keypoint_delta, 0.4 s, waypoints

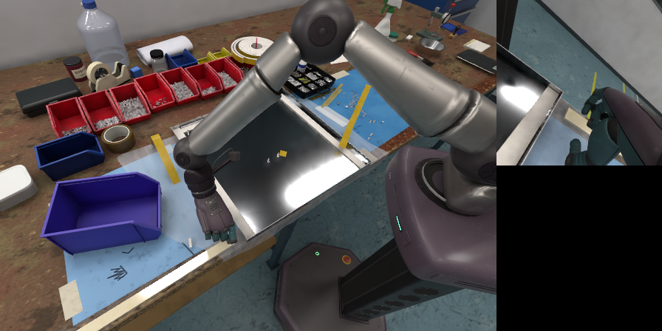R -34 642 285, -3 100 -2, 56 0 -83, 27, tips 16 18 106, 16 75 108, 6 44 74, -10 40 66, -21 39 59. Camera 680, 5 78 62, 100 -6 0

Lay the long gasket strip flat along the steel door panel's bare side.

R504545469502500496497500504t500500500i500499500m500500499r500500500l500500500
